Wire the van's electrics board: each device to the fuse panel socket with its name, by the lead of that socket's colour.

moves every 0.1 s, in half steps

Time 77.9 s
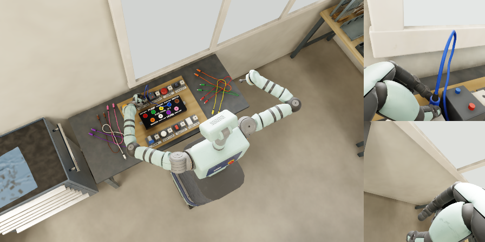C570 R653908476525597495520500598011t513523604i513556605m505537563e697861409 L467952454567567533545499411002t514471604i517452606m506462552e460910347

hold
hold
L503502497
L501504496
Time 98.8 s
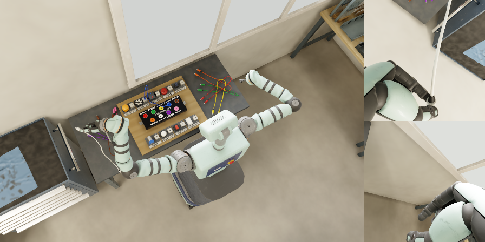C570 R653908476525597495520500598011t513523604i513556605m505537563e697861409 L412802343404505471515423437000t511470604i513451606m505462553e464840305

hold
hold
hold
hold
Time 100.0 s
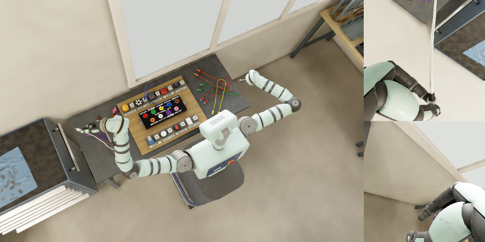C570 R653908476525597495520500598011t513523604i513555605m505537563e697861409 L412802343404505471515423437001t514470604i513451606m505462553e464840305

Lt502477490
hold
hold
hold
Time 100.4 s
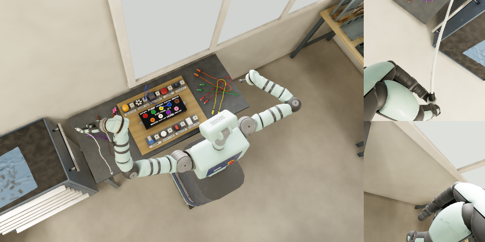C570 R653908476525597495520500598011t513523604i513556605m505537563e697861409 L412802343404505471515423437001t514470604i513451606m505462553e464840305

hold
hold
hold
hold
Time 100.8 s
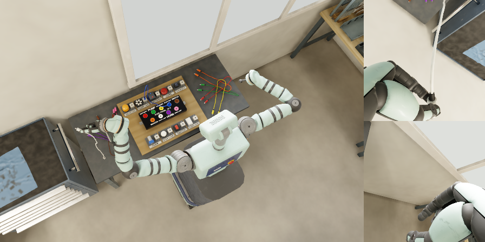C570 R653908476525597495520500598011t513523604i513555605m505537563e697861409 L412802343404505471515423437001t514470604i513451606m505462553e464840305

hold
hold
hold
Lt501477490
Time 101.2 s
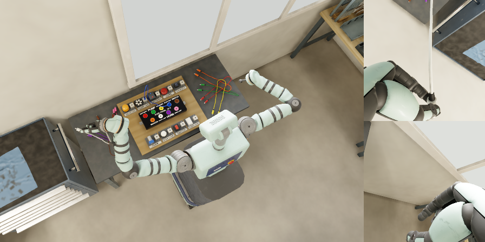C570 R653908476525597495520500598011t513523604i513556605m505537563e697861409 L412802343404505471515423437001t514470604i513451606m505462553e464840305

hold
hold
hold
hold
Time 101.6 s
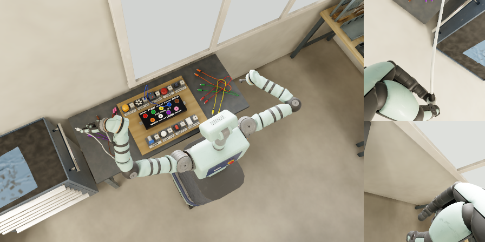C570 R653908476525597495520500598011t513523604i513555605m505537563e697861409 L412802343404505471515423437001t513470604i513451606m505462553e464840305

hold
hold
hold
hold
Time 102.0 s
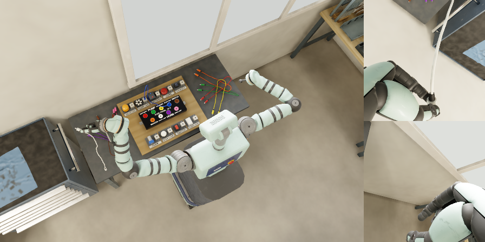C570 R653908476525597495520500598011t513523604i513555605m505537563e697861409 L412802343404505471515423437001t513470604i513451606m505462553e464840305

hold
hold
hold
hold
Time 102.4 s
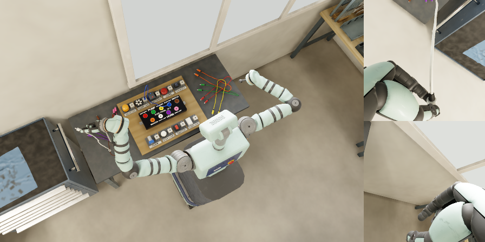C570 R653908476525597495520500598011t513523604i513556605m505537563e697861409 L412802343404505471515423437001t513470604i513451606m505462553e464840305

hold
hold
hold
hold
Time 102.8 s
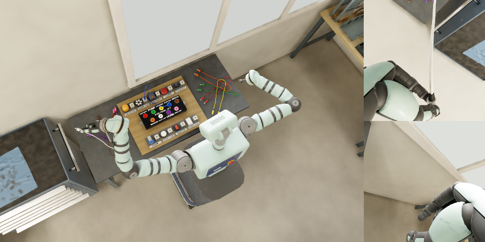C570 R653908476525597495520500598011t513523604i513555605m505537563e697861409 L412802343404505471515423437001t513470604i513451606m505462553e464840305

Lt501478490i505525488
hold
hold
hold
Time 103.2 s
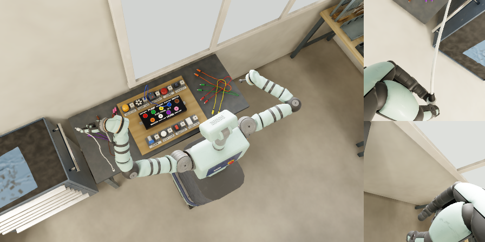C570 R653908476525597495520500598011t513523604i513556605m505537563e697861409 L412802343404505471515423437001t513470604i513451606m505462553e464840305

hold
hold
hold
hold
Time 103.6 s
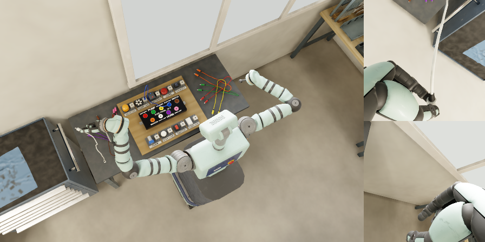C570 R653908476525597495520500598011t513523604i513556605m505537563e697861409 L412802343404505471515423437001t513470604i513451606m505462553e464840305

hold
hold
hold
hold
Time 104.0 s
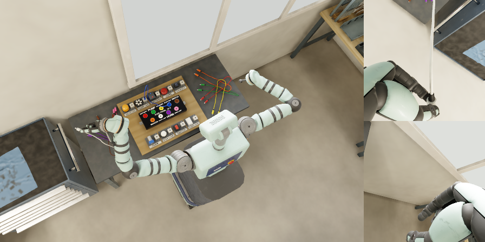C570 R653908476525597495520500598011t513523604i513555605m505537563e697861409 L412802343404505471515423437001t513470604i513451606m505462553e464840305

hold
hold
hold
hold
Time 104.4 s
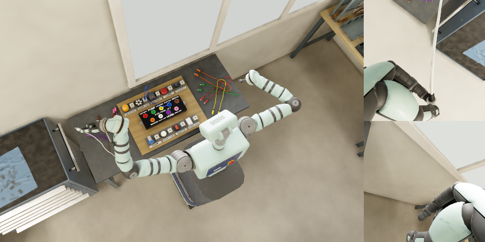C570 R653908476525597495520500598011t513523604i513555605m505537563e697861409 L412802343404505471515423437001t513470604i513451606m505462553e464840305

hold
hold
hold
hold
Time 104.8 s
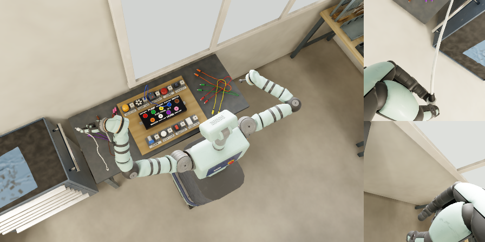C570 R653908476525597495520500598011t513523604i513555605m505537563e697861409 L412802343404505471515423437001t513470604i513451606m505462553e464840305

hold
hold
hold
hold
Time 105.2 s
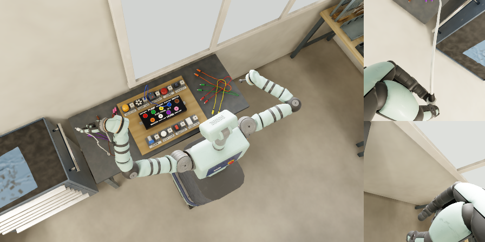C570 R653908476525597495520500598011t513523604i513556605m505537563e697861409 L412802343404505471515423437001t513470604i513451606m505462553e464840305

hold
hold
hold
hold
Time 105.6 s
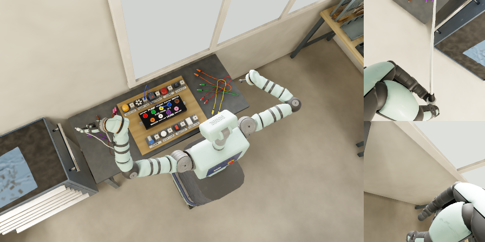C570 R653908476525597495520500598011t513523604i513555605m505537563e697861409 L412802343404505471515423437001t513470604i513451606m505462553e464840305

hold
hold
hold
hold
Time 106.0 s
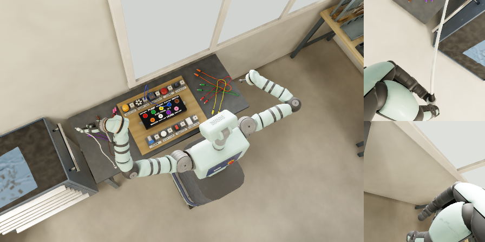C570 R653908476525597495520500598011t513523604i513556605m505537563e697861409 L412802343404505471515423437001t513470604i513451606m505462553e464840305

hold
hold
hold
hold
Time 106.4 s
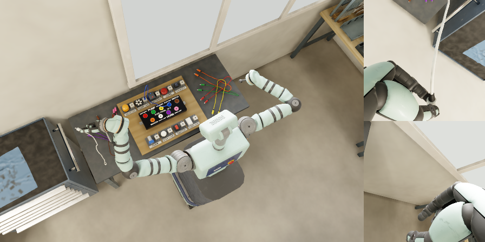C570 R653908476525597495520500598011t513523604i513555605m505537563e697861409 L412802343404505471515423437001t513470604i513451606m505462553e464840305

hold
hold
hold
hold
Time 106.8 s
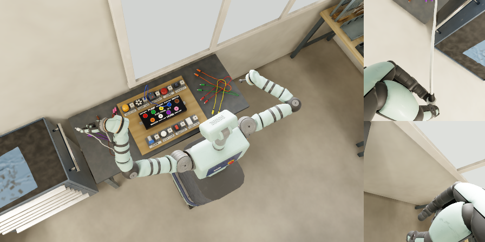C570 R653908476525597495520500598011t513523604i513556605m505537563e697861409 L412802343404505471515423437001t513470604i513451606m505462553e464840305

hold
hold
hold
hold
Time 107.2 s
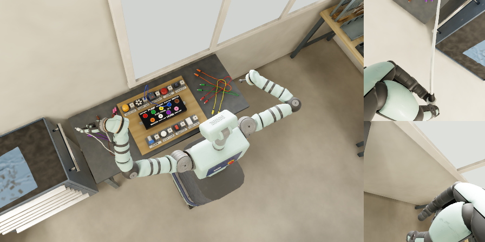C570 R653908476525597495520500598011t513523604i513555605m505537563e697861409 L412802343404505471515423437001t513470604i513451606m505462553e464840305

hold
hold
hold
hold
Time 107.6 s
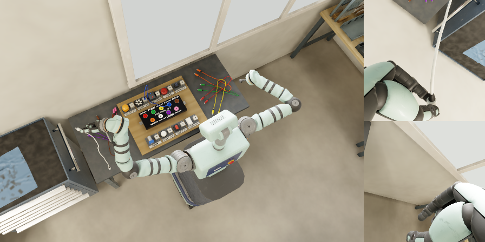C570 R653908476525597495520500598011t513523604i513555605m505537563e697861409 L412802343404505471515423437001t513470604i513451606m505462553e464840305

hold
hold
hold
hold
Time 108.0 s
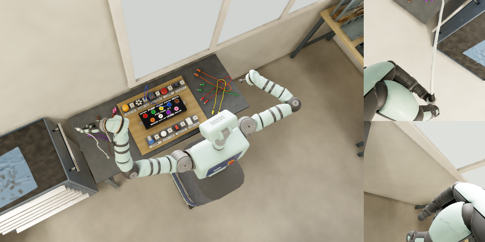C570 R653908476525597495520500598011t513523604i513555605m505537563e697861409 L412802343404505471515423437001t513470604i513451606m505462553e464840305

hold
hold
hold
hold
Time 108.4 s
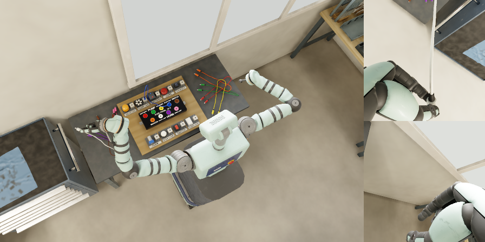C570 R653908476525597495520500598011t513523604i513555605m505537563e697861409 L412802343404505471515423437001t513470604i513451606m505462553e464840305

hold
hold
hold
hold
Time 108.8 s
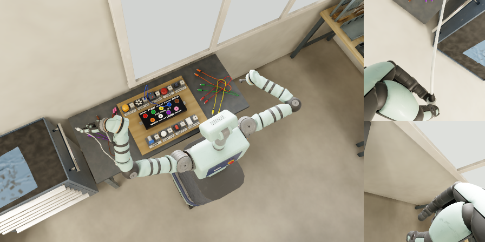C570 R653908476525597495520500598011t513523604i513555605m505537563e697861409 L412802343404505471515423437001t513470604i513451606m505462553e464840305

hold
hold
hold
hold
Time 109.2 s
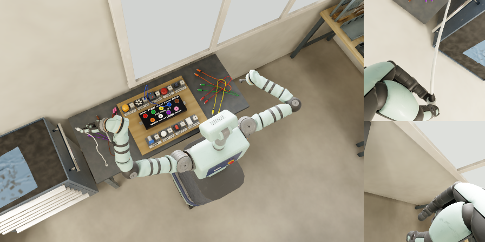C570 R653908476525597495520500598011t513523604i513555605m505537563e697861409 L412802343404505471515423437001t513470604i513451606m505462553e464840305

hold
hold
hold
hold
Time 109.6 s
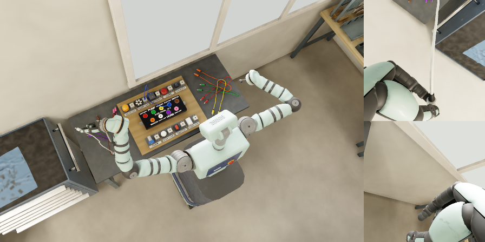C570 R653908476525597495520500598011t513523604i513555605m505537563e697861409 L412802343404505471515423437001t513470604i513451606m505462553e464840305

hold
hold
hold
hold
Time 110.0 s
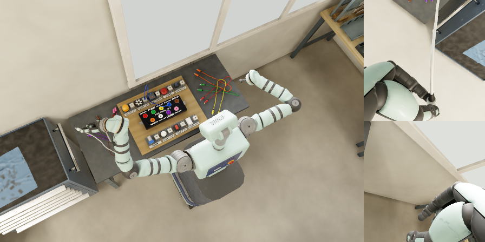C570 R653908476525597495520500598011t513523604i513555605m505537563e697861409 L412802343404505471515423437001t513470604i513451606m505462553e464840305

hold
hold
hold
hold
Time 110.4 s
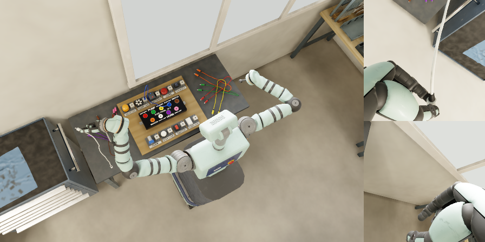C570 R653908476525597495520500598011t513523604i513555605m505537563e697861409 L412802343404505471515423437001t513470604i513451606m505462553e464840305

hold
hold
hold
hold
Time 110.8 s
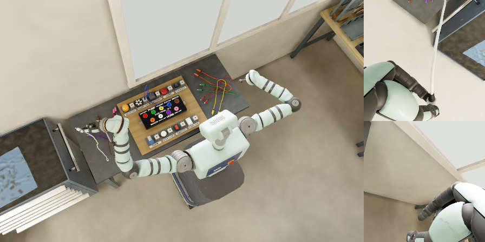C570 R653908476525597495520500598011t513523604i513555605m505537563e697861409 L412802343404505471515423437001t513470604i513451606m505462553e464840305

hold
hold
hold
hold
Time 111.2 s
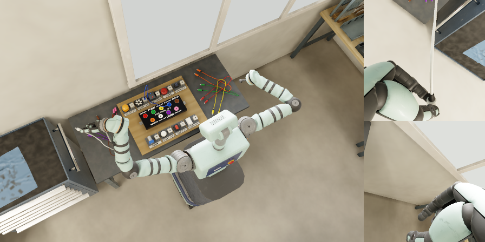C570 R653908476525597495520500598011t513523604i513556605m505537563e697861409 L412802343404505471515423437001t513470604i513451606m505462553e464840305

hold
hold
hold
hold
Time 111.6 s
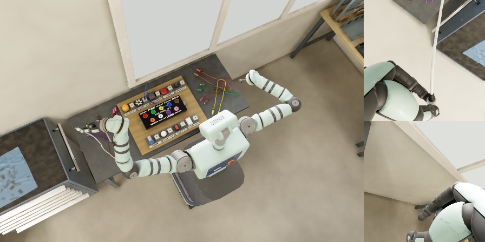C570 R653908476525597495520500598011t513523604i513555605m505537563e697861409 L412802343404505471515423437001t513470604i513451606m505462553e464840305

hold
hold
hold
hold
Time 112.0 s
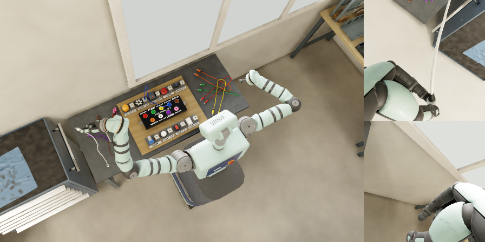C570 R653908476525597495520500598011t513523604i513556605m505537563e697861409 L412802343404505471515423437001t513470604i513451606m505462553e464840305

hold
hold
hold
hold
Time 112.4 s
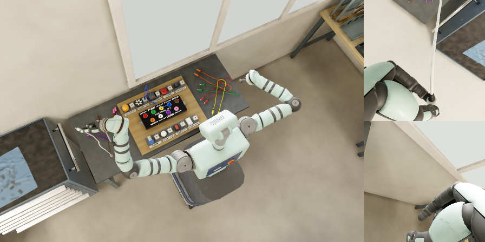C570 R653908476525597495520500598011t513523604i513555605m505537563e697861409 L412802343404505471515423437001t513470604i513451606m505462553e464840305

hold
hold
hold
hold
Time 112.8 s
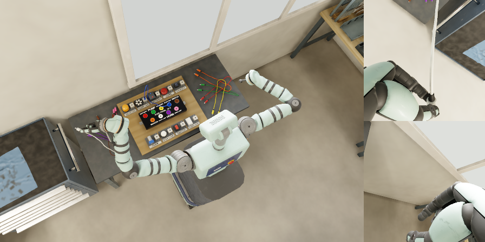C570 R653908476525597495520500598011t513523604i513556605m505537563e697861409 L412802343404505471515423437001t513470604i513451606m505462553e464840305

hold
hold
hold
hold
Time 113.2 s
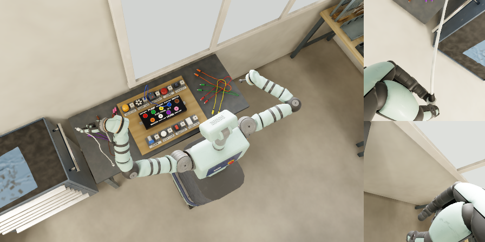C570 R653908476525597495520500598011t513523604i513555605m505537563e697861409 L412802343404505471515423437001t513470604i513451606m505462553e464840305

hold
hold
hold
hold
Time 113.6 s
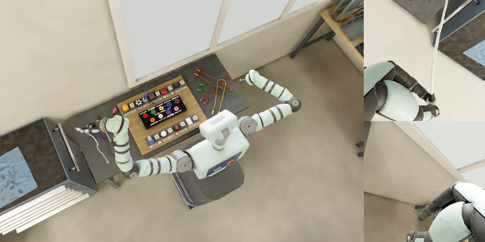C570 R653908476525597495520500598011t513523604i513556605m505537563e697861409 L412802343404505471515423437001t513470604i513451606m505462553e464840305

hold
hold
hold
hold
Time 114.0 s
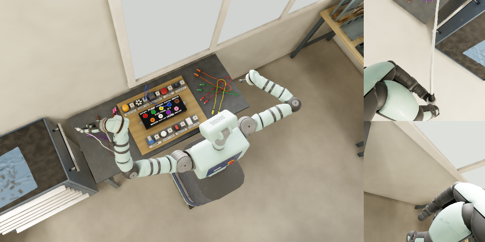C570 R653908476525597495520500598011t513523604i513555605m505537563e697861409 L412802343404505471515423437001t513470604i513451606m505462553e464840305

hold
hold
hold
hold
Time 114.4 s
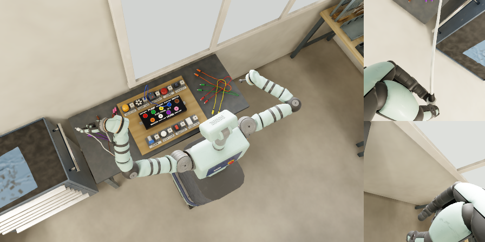C570 R653908476525597495520500598011t513523604i513555605m505537563e697861409 L412802343404505471515423437001t513470604i513451606m505462553e464840305

hold
hold
hold
hold
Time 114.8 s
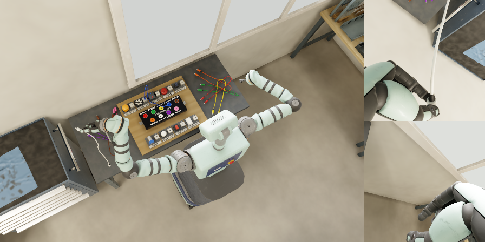C570 R653908476525597495520500598011t513523604i513555605m505537563e697861409 L412802343404505471515423437001t513470604i513451606m505462553e464840305

hold
hold
hold
hold
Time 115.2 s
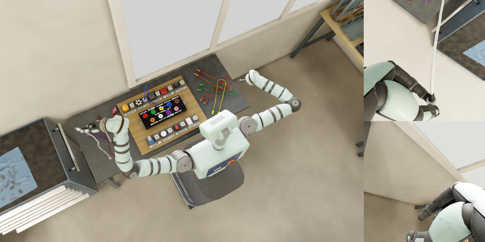C570 R653908476525597495520500598011t513523604i513555605m505537563e697861409 L412802343404505471515423437001t513470604i513451606m505462553e464840305

hold
hold
hold
hold
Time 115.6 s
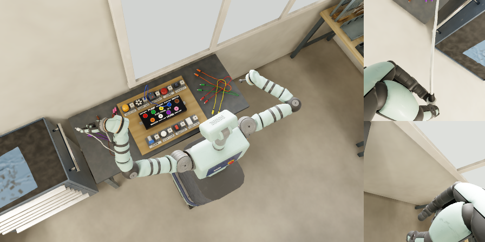C570 R653908476525597495520500598011t513523604i513555605m505537563e697861409 L412802343404505471515423437001t513470604i513451606m505462553e464840305

hold
hold
hold
hold
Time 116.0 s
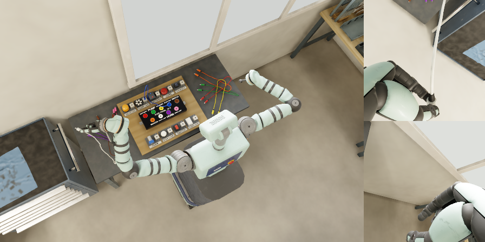C570 R653908476525597495520500598011t513523604i513555605m505537563e697861409 L412802343404505471515423437001t513470604i513451606m505462553e464840305

hold
hold
hold
hold
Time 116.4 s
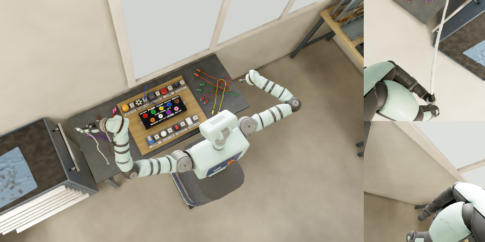C570 R653908476525597495520500598011t513523604i513556605m505537563e697861409 L412802343404505471515423437001t513470604i513451606m505462553e464840305

hold
hold
hold
hold
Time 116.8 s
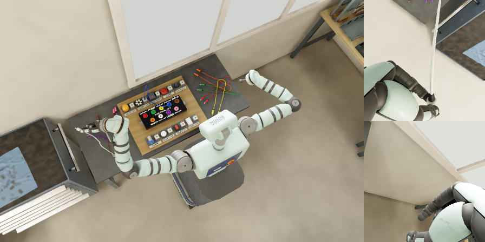C570 R653908476525597495520500598011t513523604i513555605m505537563e697861409 L412802343404505471515423437001t513470604i513451606m505462553e464840305

hold
hold
hold
hold
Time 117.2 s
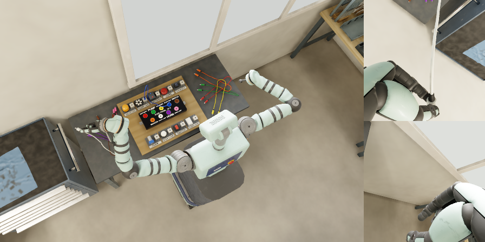C570 R653908476525597495520500598011t513523604i513555605m505537563e697861409 L412802343404505471515423437001t513470604i513451606m505462553e464840305

hold
hold
hold
hold
